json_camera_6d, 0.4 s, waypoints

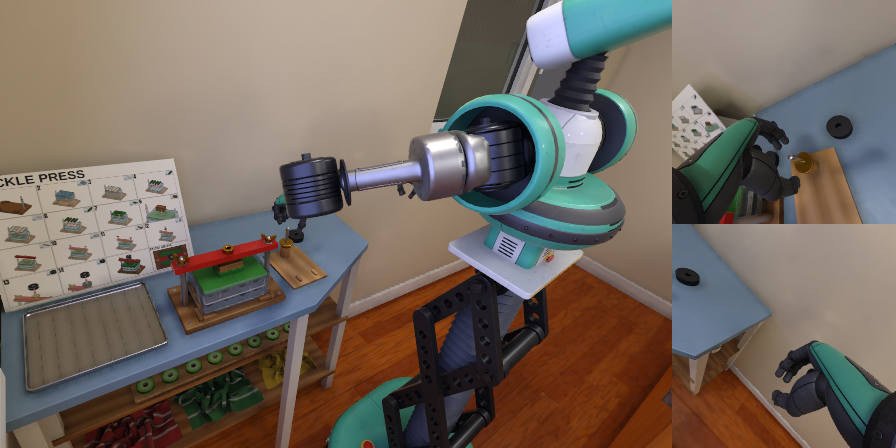R 251 -109 1335, -15 84 51, -76 -43 48, 18, tips 15 30 125, 24 63 125, 6 63 126, -10 40 66, -21 39 60. L -132 0 1099, -16 84 51, 81 41 -42, 51, tips 15 -15 124, 24 -81 125, 6 -81 125, -10 -41 65, -21 -39 59. Base. Camera 718, 15 -84 -52
{"right": {"position": [0.251, -0.109, 1.335], "rotation": [-0.629, 0.320, -0.708, -0.763, -0.429, 0.484], "gripper": 0.018, "thumb": [0.015, 0.030, 0.125], "index": [0.024, 0.063, 0.125], "middle": [0.006, 0.063, 0.126], "ring": [-0.010, 0.040, 0.066], "little": [-0.021, 0.039, 0.060]}, "left": {"position": [-0.132, 0.000, 1.099], "rotation": [0.566, -0.346, 0.749, 0.808, 0.411, -0.421], "gripper": 0.051, "thumb": [0.015, -0.015, 0.124], "index": [0.024, -0.081, 0.125], "middle": [0.006, -0.081, 0.125], "ring": [-0.010, -0.041, 0.065], "little": [-0.021, -0.039, 0.059]}, "base": [0.000, 0.000, 0.000]}

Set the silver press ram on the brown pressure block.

{"right": {"position": [0.251, -0.109, 1.336], "rotation": [-0.629, 0.320, -0.708, -0.763, -0.428, 0.484], "gripper": 0.018, "thumb": [0.015, 0.030, 0.125], "index": [0.024, 0.063, 0.125], "middle": [0.006, 0.064, 0.125], "ring": [-0.010, 0.040, 0.066], "little": [-0.021, 0.039, 0.060]}, "left": {"position": [-0.135, 0.005, 1.105], "rotation": [0.566, -0.345, 0.749, 0.808, 0.412, -0.421], "gripper": 0.054, "thumb": [0.015, -0.013, 0.125], "index": [0.024, -0.081, 0.125], "middle": [0.006, -0.082, 0.125], "ring": [-0.010, -0.040, 0.066], "little": [-0.021, -0.039, 0.060]}, "base": [0.000, 0.000, 0.000]}
